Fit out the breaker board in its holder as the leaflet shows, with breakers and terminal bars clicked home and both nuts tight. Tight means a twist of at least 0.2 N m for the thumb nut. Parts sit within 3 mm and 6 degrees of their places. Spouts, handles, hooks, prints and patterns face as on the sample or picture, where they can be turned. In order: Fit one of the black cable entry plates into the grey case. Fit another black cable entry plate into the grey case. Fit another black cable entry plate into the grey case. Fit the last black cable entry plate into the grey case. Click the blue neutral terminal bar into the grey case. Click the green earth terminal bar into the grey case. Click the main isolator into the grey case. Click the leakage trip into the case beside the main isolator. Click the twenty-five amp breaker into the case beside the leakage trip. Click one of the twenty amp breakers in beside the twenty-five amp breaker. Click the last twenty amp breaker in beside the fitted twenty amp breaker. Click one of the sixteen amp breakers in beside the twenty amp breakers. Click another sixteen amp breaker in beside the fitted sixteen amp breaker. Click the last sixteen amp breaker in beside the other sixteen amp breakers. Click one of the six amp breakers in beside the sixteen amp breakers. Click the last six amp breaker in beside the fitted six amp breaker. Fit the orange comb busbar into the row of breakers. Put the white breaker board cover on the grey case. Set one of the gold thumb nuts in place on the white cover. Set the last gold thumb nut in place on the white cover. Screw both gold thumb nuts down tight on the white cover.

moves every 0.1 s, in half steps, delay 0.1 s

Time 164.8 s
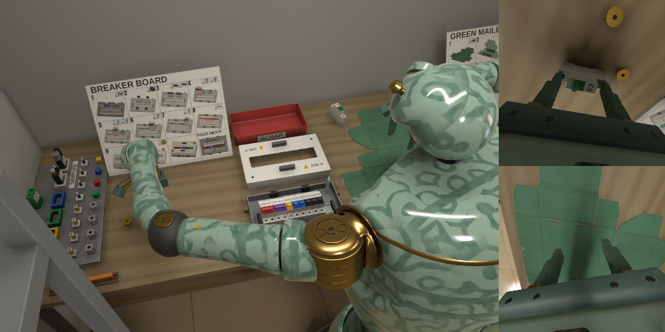C548 R602705453500600499445501584064e674659459 L424728416501600500455500589064e454662351

hold
hold
L501498498500500500469
hold
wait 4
L506476501
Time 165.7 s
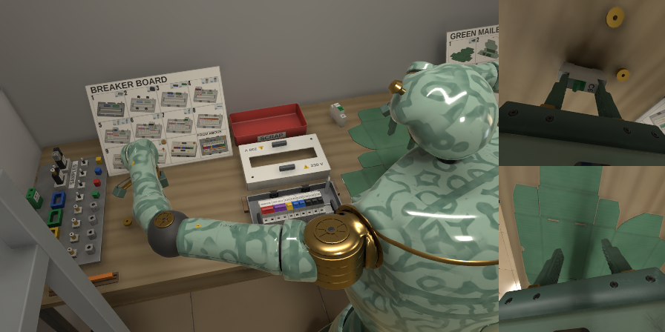C548 R602705453500600499445501584064e674659459 L424728416501600500455500589044e454662351

L520446501e494470486
L555410500502502501500e488452470
L594388499500504500500
L623398500498506499500
L637426502499506497500
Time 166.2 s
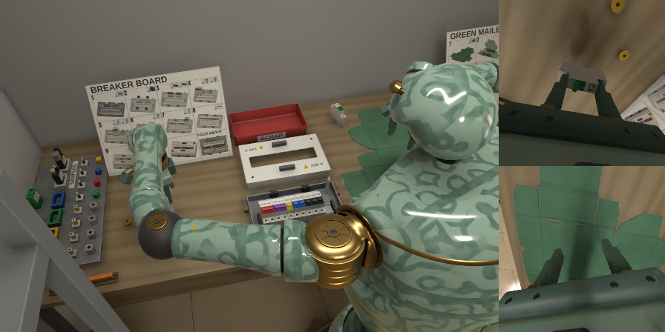C548 R602705453500600499445501584064e674659459 L438708416500600501456499590044e452652344

L641462502499508497500
L642486501499510497500
L642498501498512499500
L644500502498512499500
L644500502501514498500
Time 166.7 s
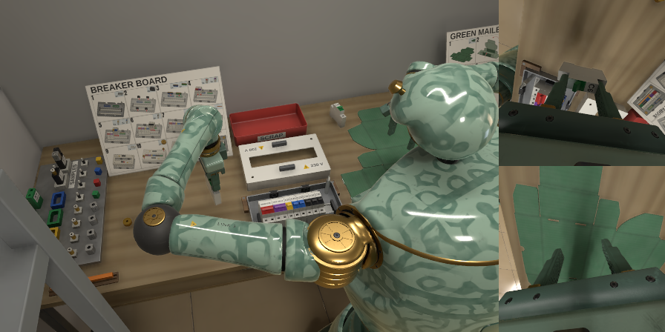C548 R602705453500600499445501584064e674659459 L471702416500600500463500593044e452648346

L644498502501516498500
L644498502499514497500
L644498502498512499500
L644500502500510500500
L642500501501510498500
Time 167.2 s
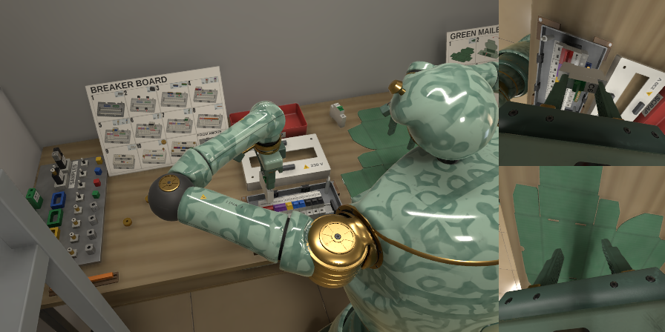C548 R602705453500600499445501584064e674659459 L508702416500600500474500597044e458645364

L642498501501508498500
L637498502501506498500
L611502501
L578512500501502498500
L540542500
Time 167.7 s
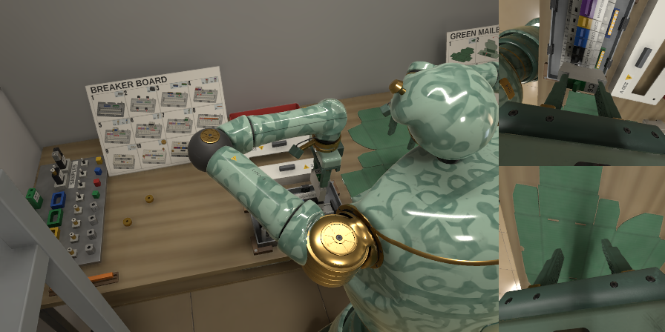C548 R602705453500600499445501584064e674659459 L544702416500600500480500598044e477641390

L513572500
L503576499
L501562498
L501534498500502500500
hold
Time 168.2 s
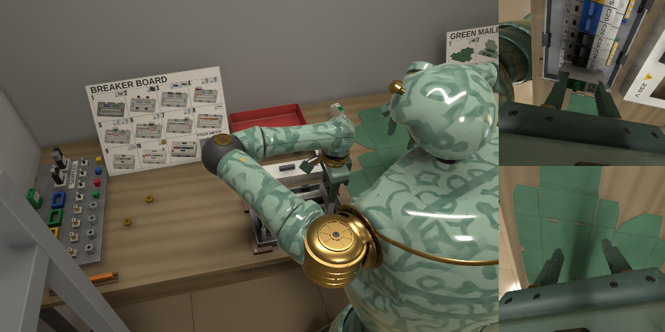C548 R602705453500600499445501584064e674659459 L547717416501600500481500598044e479651392

hold
hold
hold
L498506499
L496514498500498500500
L495520497
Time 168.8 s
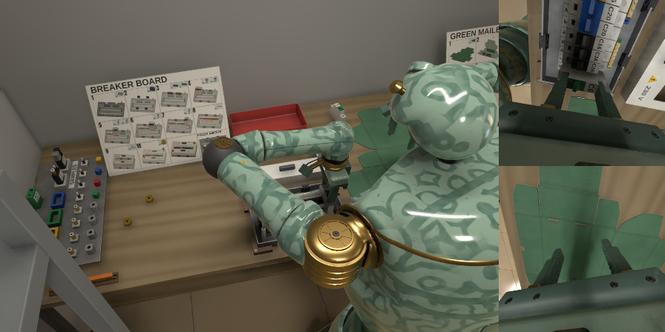C548 R602705453500600499445501584064e674659459 L547720416501600500481500598044e479653392

L495522497
L496522498
L498520499
L500518500
L500516500
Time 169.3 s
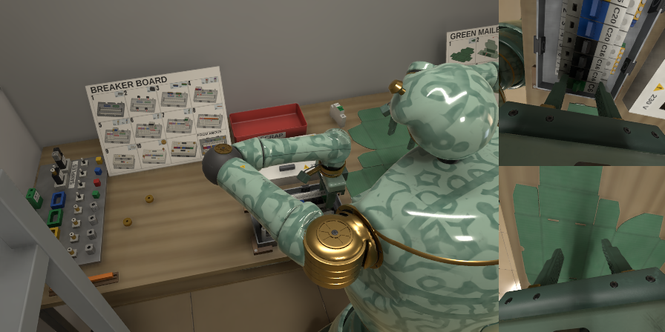C548 R602705453500600499445501584064e674659459 L546725416501600500481500598044e478657391

L500516500
L500520500
hold
hold
L500508500
L500496500
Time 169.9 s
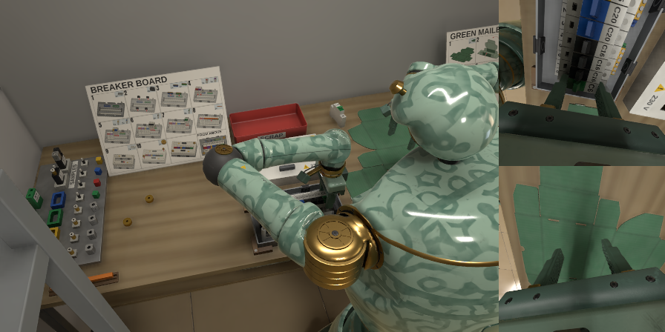C548 R602705453500600499445501584064e674659459 L546725416501600500481501598044e478658391

L500494500
hold
hold
hold
L500494500500500500520
hold
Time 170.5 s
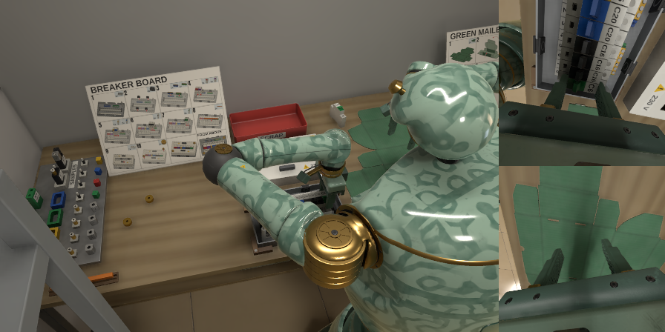C548 R602705453500600499445501584064e674659459 L546725416501600500481501598044e478658391

hold
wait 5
L499500497
hold
hold
L501500498
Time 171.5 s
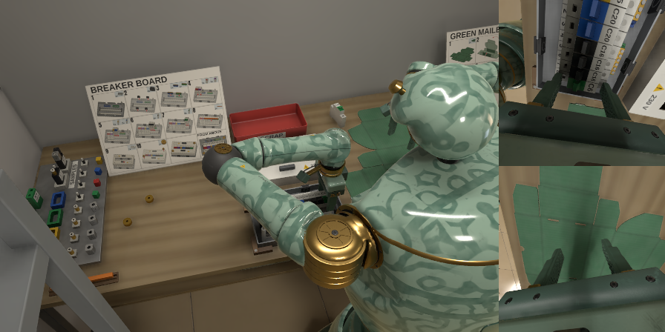C548 R602705453500600499445501584064e674659459 L546725416501600500481501598064e478657391

hold
R500498500500496500500 L501494498
R496498507500482500500 L495474497
R490500520500464500500 L482450496
R479500539500438500500 L448422488e458446459
R471498555502416501500 L412406479e434440425
R464498569502404501500 L382426473
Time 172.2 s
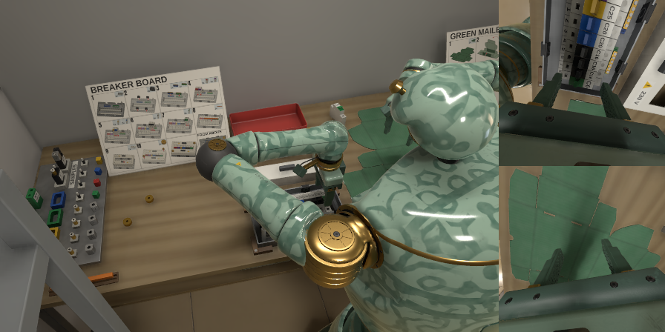C548 R600705458500600499426501567064e672658460 L541715415501600500481500598064e474650388

R461498575500402500500 L370462470
R459500578500404500500 L366488470
R459498580502404501500 L364496469
R460498581502402501500 L363500466
R460498583501402503500 L363500466
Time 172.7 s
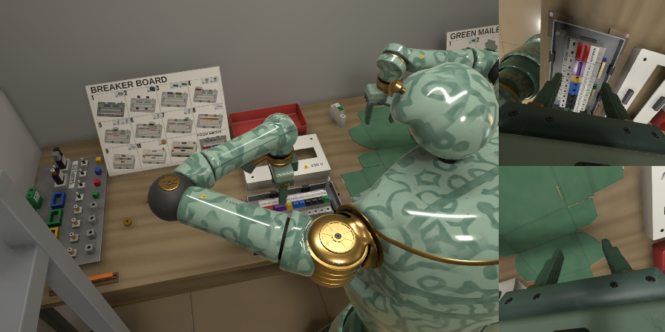C548 R590705477501600499401500486064e662653465 L508705408501600500481500598064e455646357

R460498581501404503500 L364502469
R460498581502402501500 L362502468
R459498580502402501500 L362502468
R459500580502402501500 L362500468
R459500580502402501500 L362500468
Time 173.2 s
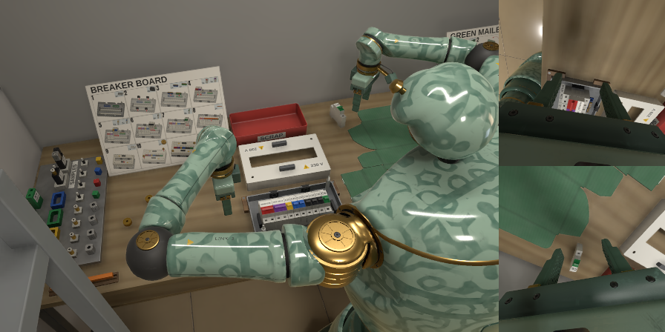C548 R578705501500600499457499410064e642647469 L469705400501600500481500598064e451650328

R461506575502404501500 L370500470
R467528562502410501500 L397500474
R476552548502422501500 L429502481
R489558528502450501500 L464500491
R496552513502476501500 L488500497
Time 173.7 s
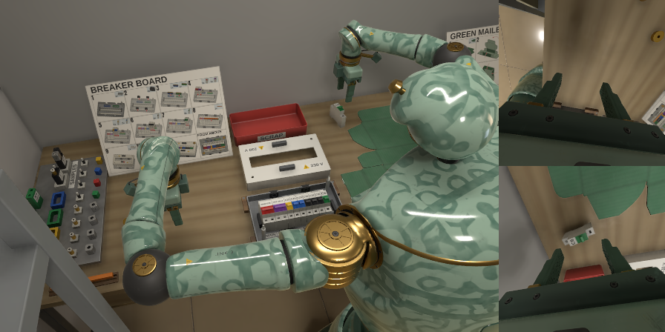C548 R571711516501600499528499404064e625649469 L443705394501600500481500598064e452651322

R499530502502492501500
R498510499 L501500498
hold
hold
R501508498499500502500
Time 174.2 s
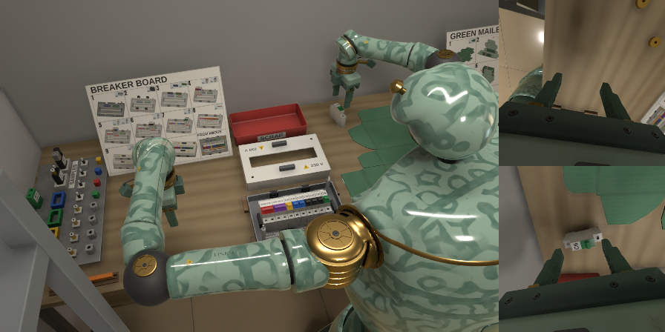C548 R570718518500600500539500408064e622653469 L442705394501600500481500598064e452651322

R501520498
R501532498
R501538498
R501536498
R501528498 L500498500
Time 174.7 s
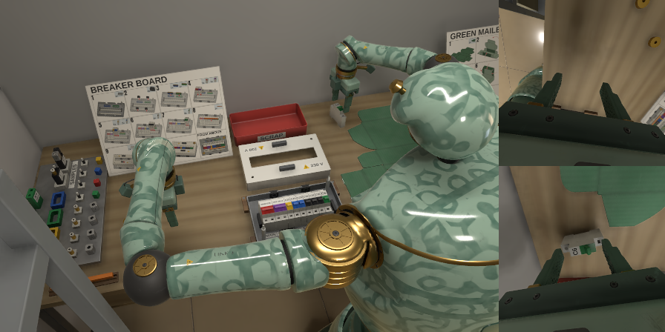C548 R570724518499600500539500408064e622656468 L442705394501600500481500598064e452651322

R501516498
hold
hold
hold
R502498501500500500469
hold
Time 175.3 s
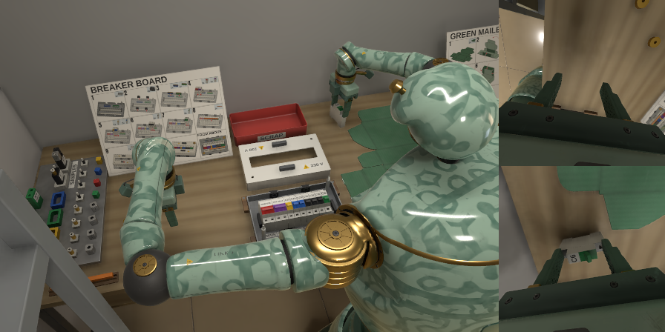C548 R570728517499600500539500408064e621658468 L442705394501600500481500598064e452651322

hold
hold
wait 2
R499476493
R495448482
R490412448500502500500
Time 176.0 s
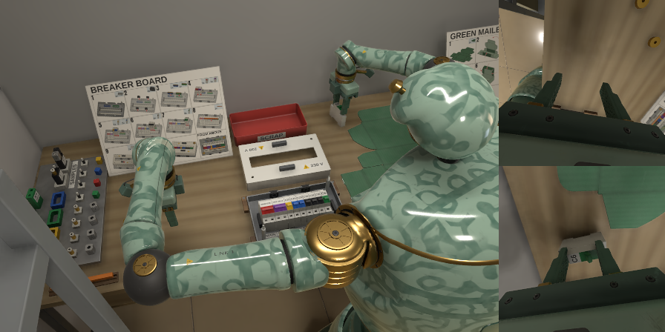C548 R570725517500600500539500408044e622657468 L441705394501600500481500598064e452651322

R483392412500504500500
R479396385500504500500
R477422370497506501500
R476458363496508500500
R476484363498510499500
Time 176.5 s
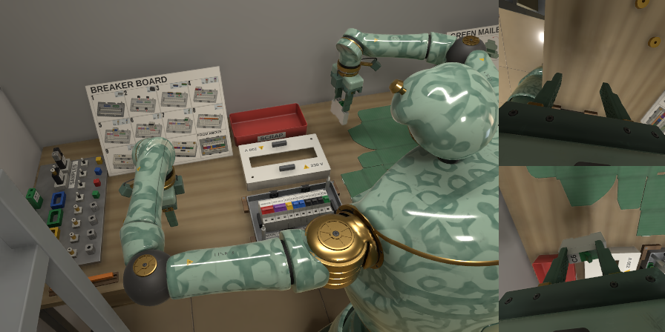C548 R565702491499600501535501406044e634643469 L442705394501600500481500598064e452651322

R474496362498510499500e488510501
R474498362498512499500
R474500362497512501500
R475500365497510501500
R475500365498510499500
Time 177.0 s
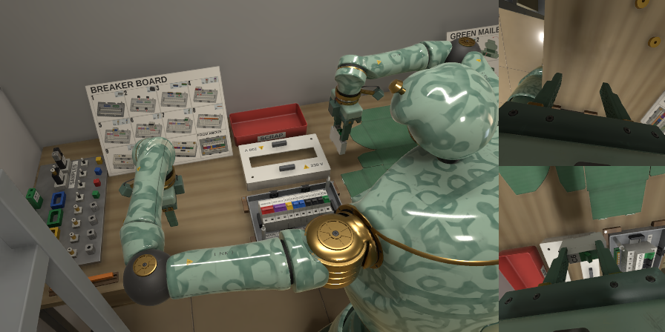C548 R558702456499600500526500403044e631644469 L442705394501600500481500598064e452651322

R474500362498508499500
R473504364499506502500
R476514372499504502500
R483544403
R490572439498502499500
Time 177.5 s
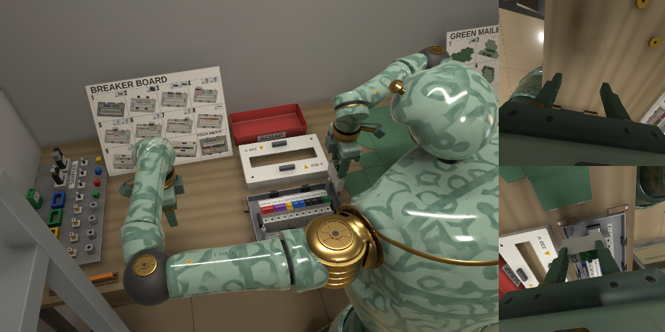C548 R552704422499600501520501402044e612648466 L442705394501600500481500598064e452651322

R494578471e480562490
R498560490
R501532498
hold
R500500500
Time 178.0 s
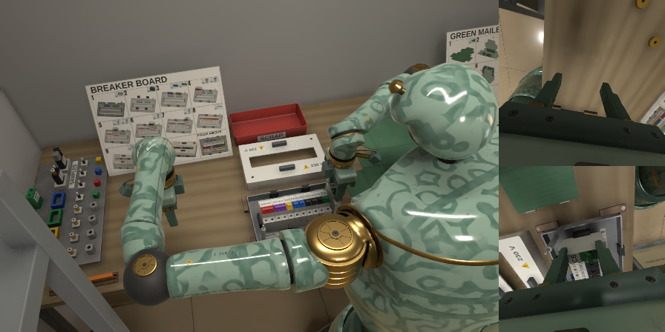C548 R551719417500600500519500402044e607659464 L442705394501600500481500598064e452651322

hold
hold
R496504498
R493512496500502500500
R493518496
R496522498
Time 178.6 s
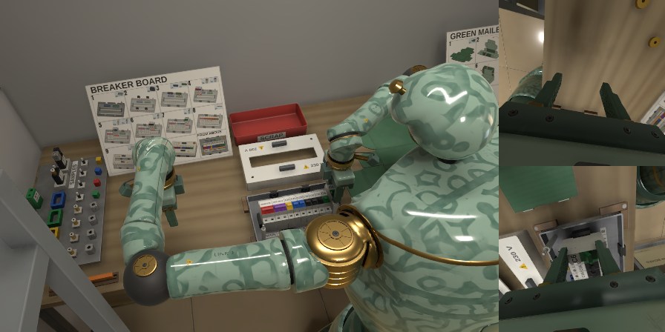C548 R550721417500600500518500402044e606660463 L442705394501600500481500598064e452651322

R501524498
R501522498
R500518500
R500516500
R500518500
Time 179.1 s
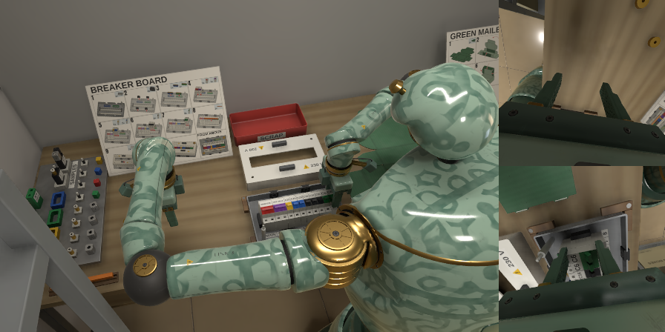C548 R549726416500600500518500402044e606664463 L442705394501600500481500598064e452651322

R500520500
R500522500
R500520500
R500508500
R500496500
R500494500
hold
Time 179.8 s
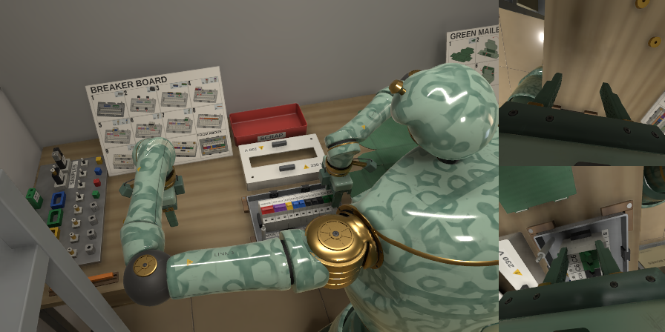C548 R549726417500600500518500402044e606664463 L442705394501600500481500598064e452651322

hold
hold
R500494500500500500520
hold
hold
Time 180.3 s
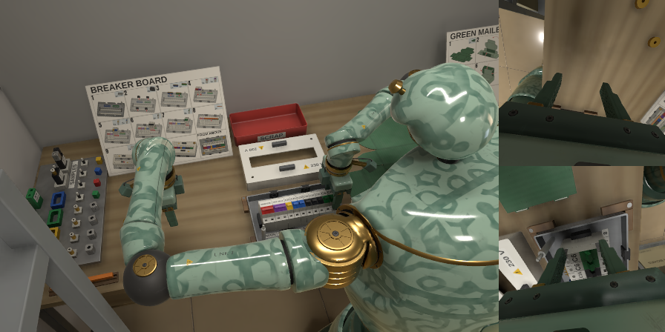C548 R549725417500600500518500402064e606663463 L441705394501600500481500598064e452651322

hold
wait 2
R505474503 L486500488502500501466
R517446511 L463500475
R548418530 L433498458500498500500
R579406552 L411498445
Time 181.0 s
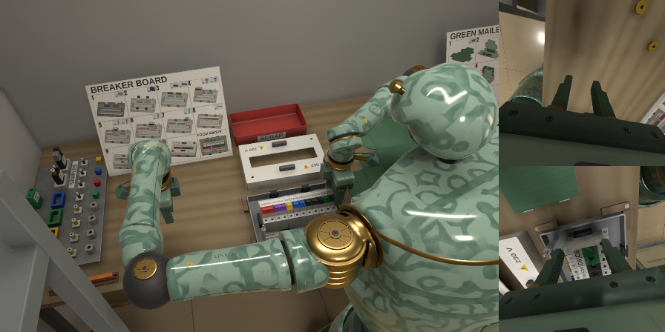C548 R551720418500600500518500402064e607660464 L438705392500600501481499598030e452651320

R602426570 L398498436
R614462576 L395502433
R618488578 L393524432499498502500
R620498581 L395550433
R619500580 L405578440
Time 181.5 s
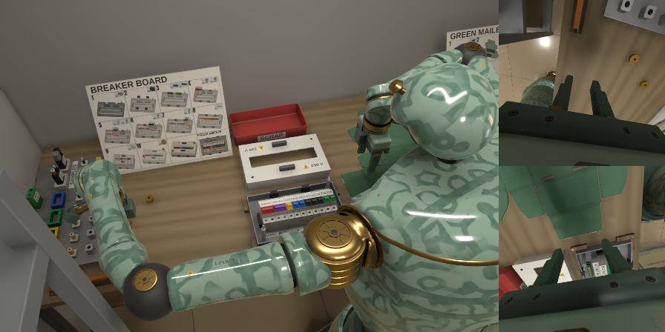C548 R576705435499600500518500402064e641648469 L412707376501600500479500598030e453652317

R614500576 L420592450e497522534
R591500560 L449580468
R564502542 L474556485
R534502521 L491532496
hold
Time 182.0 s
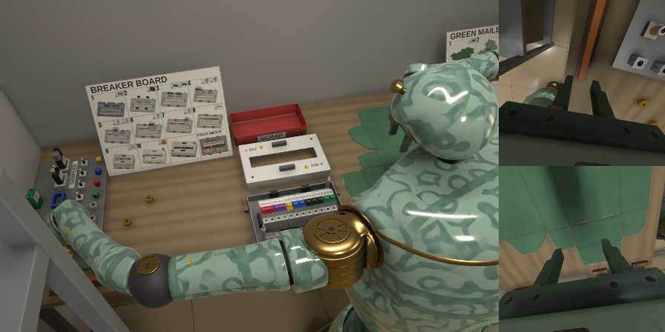C548 R601705452499600500518500402064e674647459 L395727366501600500479500598030e452658324

hold
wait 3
L502498501
hold
hold
hold
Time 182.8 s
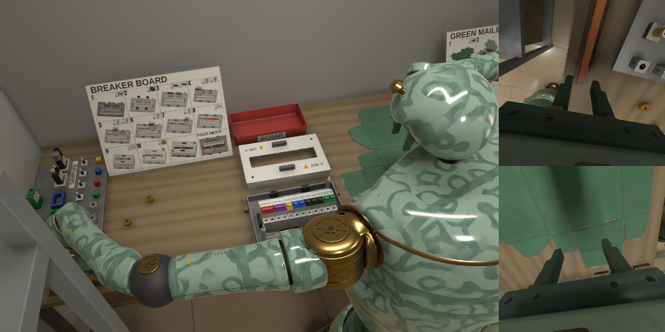C548 R602705453500600500518500402064e675647459 L395728366500600500479500598030e452658324

L500506500
L500514500
L500522500
L500528500
L503528499
L500520500502500501500
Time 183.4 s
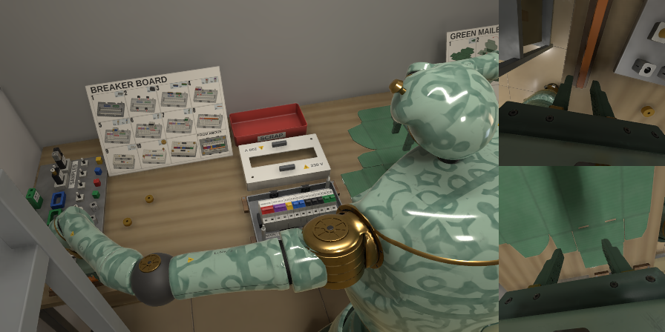C548 R602705453500600500518500402064e675647459 L394732366500600500479500598030e452660326

L501510498
hold
hold
hold
L500500500500500500470
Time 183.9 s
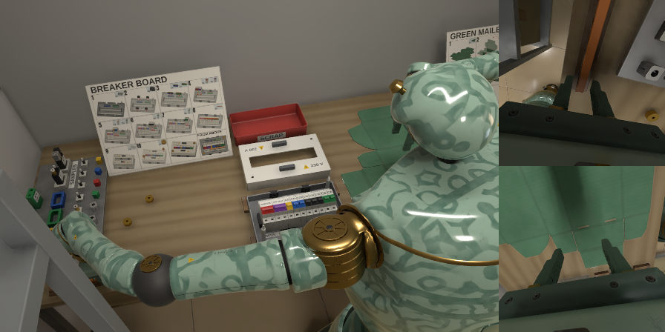C548 R602705453500600500518500402064e675647459 L395735366500600501479499598030e452661326

hold
hold
hold
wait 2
L500476500
L503446499
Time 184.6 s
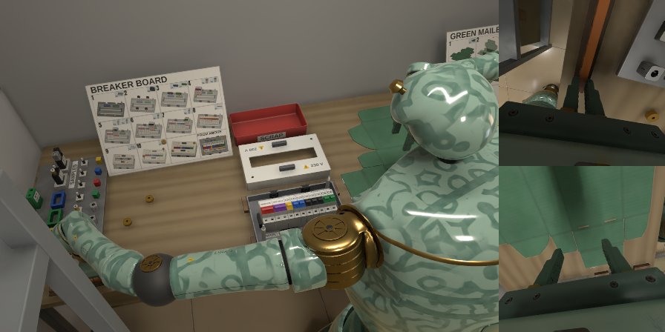C548 R602705453500600500518500402064e675647459 L395735366500600501479499598011e452661326

L506410501
L520386505
L555378516501500498500
L591390524
L617422533
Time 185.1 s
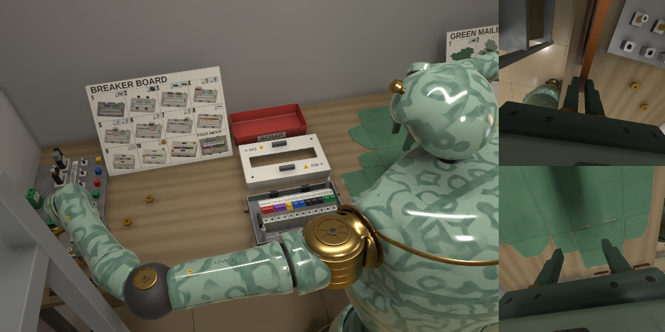C548 R602705453500600500518500402064e675647459 L402709369500600502479498598011e453653317

L631458537500500496500
L636484540
L637496538503500495500
L637500538
L639500539502502496500
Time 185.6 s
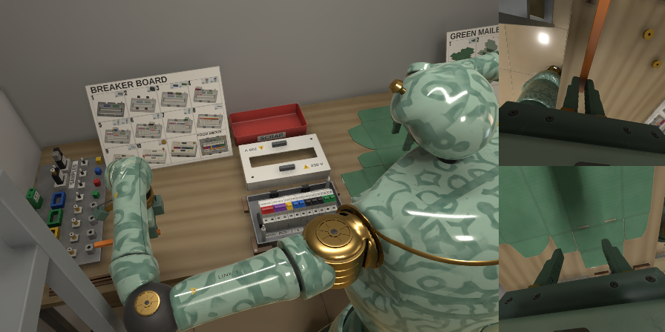C548 R602705453500600500518500402064e675647459 L436701378501600502479498598011e455650307

L641500540503502495500
L639500539e488494530
L639500539503500495500
L638500541504502495500
L641500540504502495500
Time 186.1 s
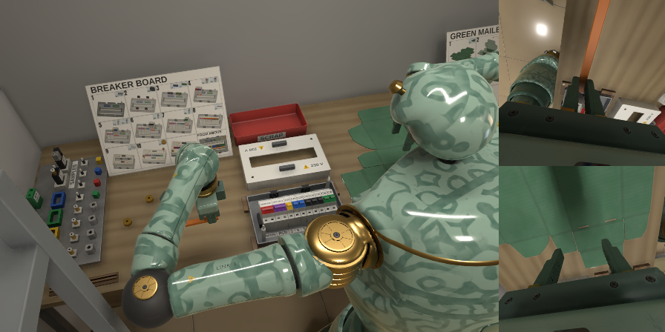C548 R602705453500600500518500402064e675647459 L472701387503600505479496598011e454650313

L639500539503502495500
L641498540503500495500
L639500539
L639500539502500496500
L639500539504502497500e533480652
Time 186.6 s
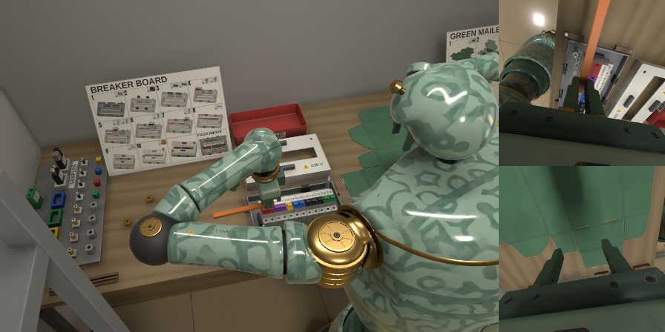C548 R602705453500600500518500402064e675647459 L507701397505600507480495598011e451649339

L639502539
L638510536
L628542534502500496500
L613572529
L575578519
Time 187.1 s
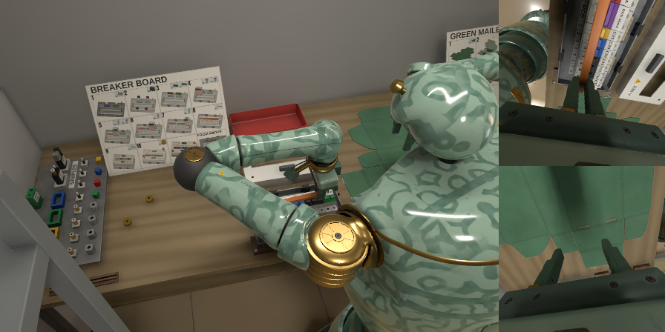C548 R603705453500600500518500402064e675647459 L541707407506600508480494598011e466646378

R500498500 L536562509
L513536500
L505512498
hold
hold
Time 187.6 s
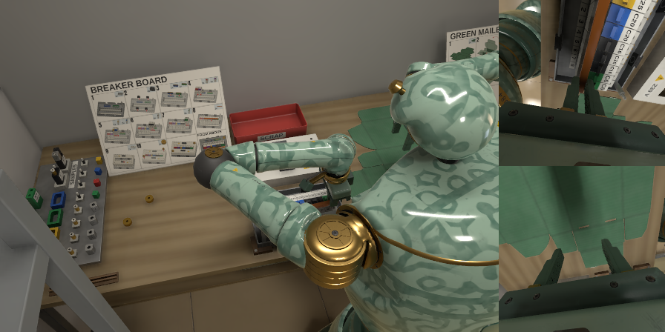C548 R602705453500600500518500402064e675647459 L548718408507599508480493598011e474656388

L500508500
L500514500
L501516498497500501500
L501516498
hold
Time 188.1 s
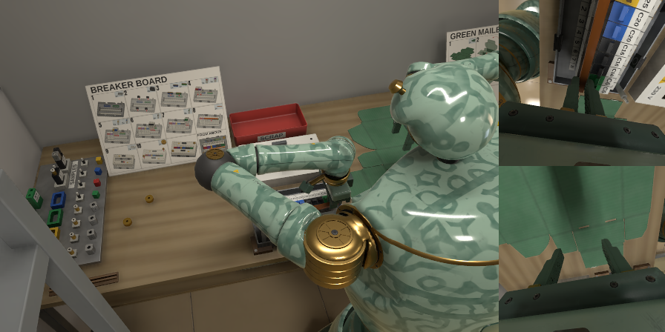C548 R602705453500600500518500402064e675647459 L548721409507600507480494598011e474657388

hold
L501502498501500498500
hold
hold
L500502500501500498510
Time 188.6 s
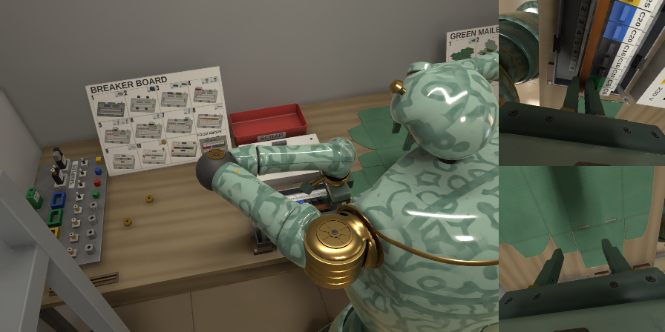C548 R603705453500600500518500402064e675647459 L549721409506600508480494598011e475658388

L500502500501500498503
hold
L500502500
hold
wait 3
L500482496
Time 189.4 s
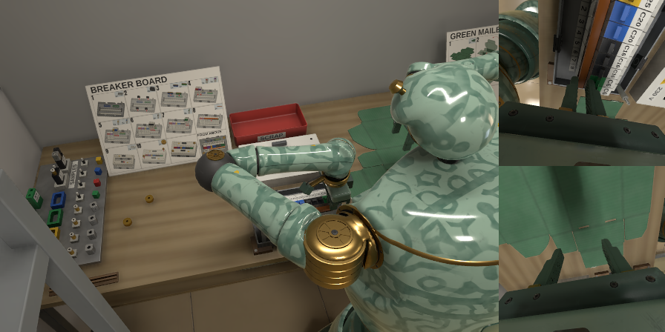C548 R603705453500600500518500402064e675647459 L549721408507599508480493598014e474658388

L498462499e496476498
L476458535497500501500e490474493
L451472576496500503500e486484487
L434486599494502504500e491494491
L428494605493502505500e500502500
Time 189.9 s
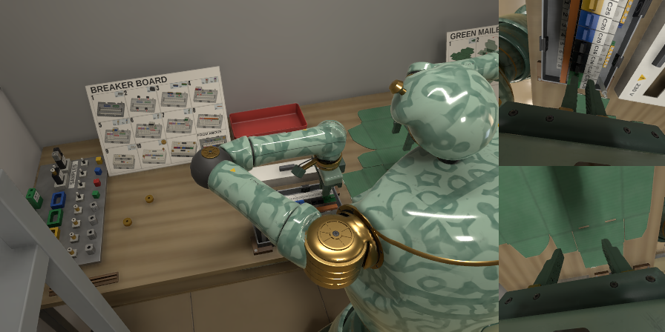C548 R602705453500600500518500402064e675647459 L542714419506600506481495598014e473654386

L426498606495502506500
L428500605495502506500
L434508594
L444516582498500504500
L464528551
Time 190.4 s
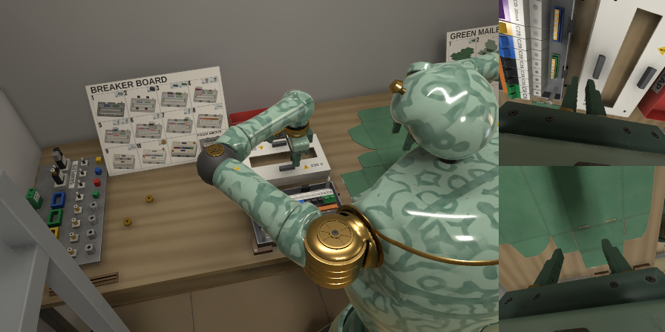C548 R603705453500600500518500402064e675647459 L524715445502600500482500598014e476655389

L483538525501500503500
L496528507
hold
hold
hold
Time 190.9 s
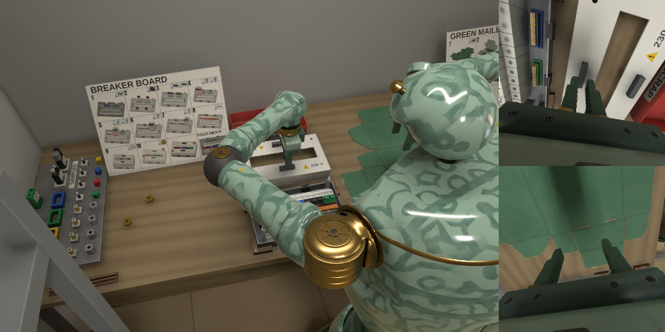C548 R602705453500600500518500402064e675647459 L521721451501600500482500598014e479659391

L500508500500500500518
L498518499
L501528498
L501534498
L501532498
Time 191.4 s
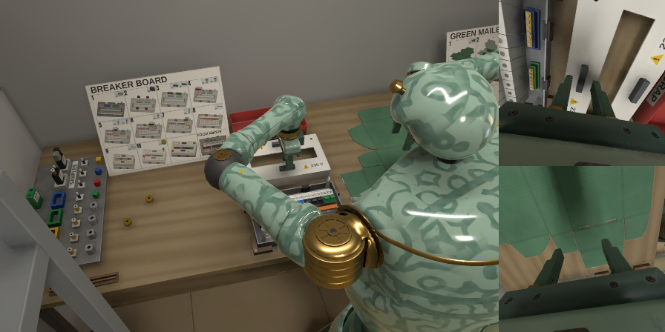C548 R602705453500600500518500402064e675647459 L521725451501600500482501598032e479662391

L501524498
L500512500502500501500
hold
hold
L501500498500500500468
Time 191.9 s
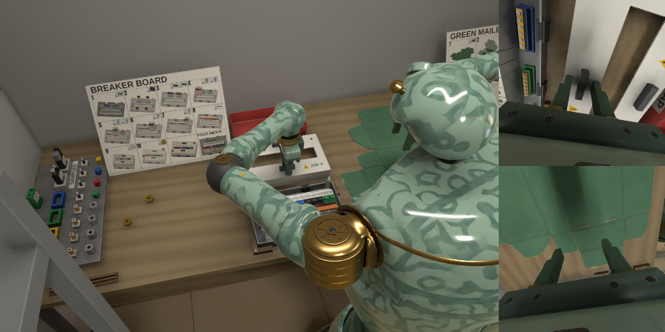C548 R603705453500600500518500402064e675647459 L520729451501600500482500598032e479665391

hold
hold
L500498500
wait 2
L501474498
L502446496
